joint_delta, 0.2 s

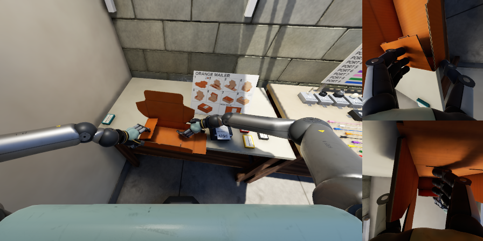R joints 66 36 -103 82 -14 19 -43, 575 0 839, 15 83 -54, -99 10 -13, 40, tips 0 -30 145, 23 28 147, 0 28 147, -23 28 146. L joints 74 70 -106 126 -29 -30 94, 492 226 883, 51 -28 -81, -71 40 -58, 68, tips 0 49 145, 23 -43 147, 0 -37 147, -23 -37 147. Torso joints 774. Base. Head 0 52. Camera 127 1 1494, 62 0 -79, 0 -100 0

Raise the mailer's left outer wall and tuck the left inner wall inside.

R487495492493505492488485t500504499i500525502m500500500r500500500 L517487505470446576454495t500496500i500502500m500502500r500502500 T499 B500500500
